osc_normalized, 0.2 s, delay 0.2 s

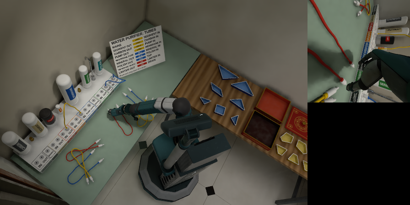R 431 361 54, 65 -7 -76, 0 100 -9, 49, tips 15 3 124, 15 90 125, 6 44 74. Base. Camera -260 534 1580, 38 -26 -89, -37 -92 11

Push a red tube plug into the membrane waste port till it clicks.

[-0.004, 0.071, -0.014, 0.028, -0.022, 0.018, -0.03, 0.000, 0.000, 0.000, 0.000, 0.000, 0.000, 0.000, 0.000, 0.000, 0.000, 0.000, 0.000]
